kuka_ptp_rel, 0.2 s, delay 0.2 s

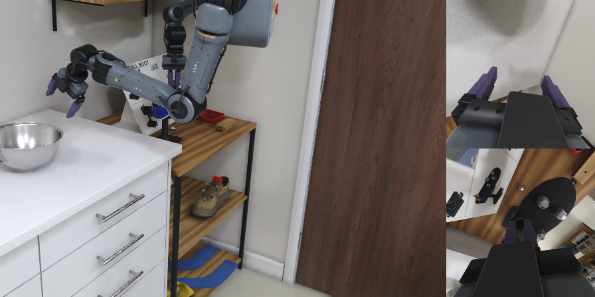R joints 74 81 -105 121 -64 -17 -168, 304 -404 210, 0 0 -100, -92 -39 0, 15. L joints 9 -8 -14 98 1 -75 83, 574 61 243, 52 -22 -83, 78 -27 56, 94. Torso joints 610. Base. Camera -171 1634 787, 11 -92 -37, -99 -15 7

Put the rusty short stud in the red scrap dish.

R: PTP_REL {A1 -0.06, A2 0.00, A3 0.06, A4 0.00, A5 -0.01, A6 -0.01, A7 0.99}
R: GRIP(27.1)
